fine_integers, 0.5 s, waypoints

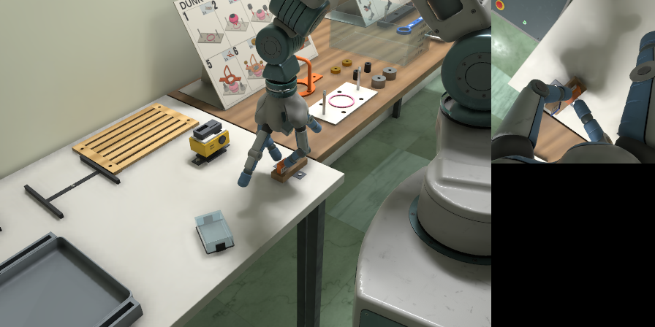R 440 -162 47, 0 0 -100, 98 -19 0, 11, tips 0 -15 155, 121 0 140, 0 14 154, -121 0 140. Base. Camera 41 560 648, 45 -66 -60, -85 -53 -6
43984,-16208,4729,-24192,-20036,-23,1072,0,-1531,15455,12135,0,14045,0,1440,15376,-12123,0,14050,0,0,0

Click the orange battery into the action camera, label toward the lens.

43984,-16208,3929,-24204,-20035,-34,1830,0,-1743,15538,12244,0,13987,0,1567,15488,-12336,0,13850,25,0,-1
